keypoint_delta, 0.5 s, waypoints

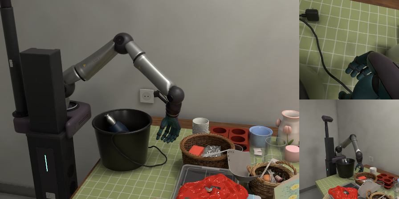R 41 770 1503, -50 83 -24, 46 49 74, 40, tips 15 20 124, 21 74 125, 4 75 125, -13 75 122, -27 77 109. Camera 865, -1 36 93, 100 2 0

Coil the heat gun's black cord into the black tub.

R488556493497498496501503503t500500500i500499500m500500500r500500500l500500500
